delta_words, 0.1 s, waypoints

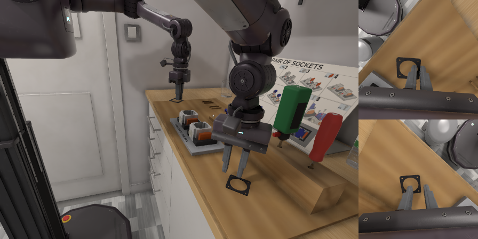R 138 267 331, 0 100 0, -88 0 47, 23. L 11 243 797, 0 100 1, 54 -1 84, 7. Base. Camera 317, 2 41 91, 100 -5 0

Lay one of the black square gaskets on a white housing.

R near 1 L right 29 up 35 near 132 ccw 42 close 7 B501500500
